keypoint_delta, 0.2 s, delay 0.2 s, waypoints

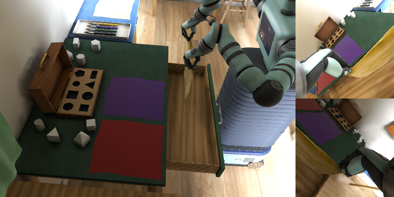R 234 731 1017, 14 99 -1, -99 14 4, 0, tips 13 31 104, 18 39 104, 3 36 104. L 225 731 811, 15 99 0, 99 -15 -5, 0, tips 13 -30 103, 18 -38 104, 4 -33 102. Base. Camera 1728, 4 76 65, 100 -5 0

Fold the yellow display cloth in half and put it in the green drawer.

R465509509470505502470499502t507538475i495473482m502487491 L462509509468505502468499502t506463477i495527481m501509494 B500499500
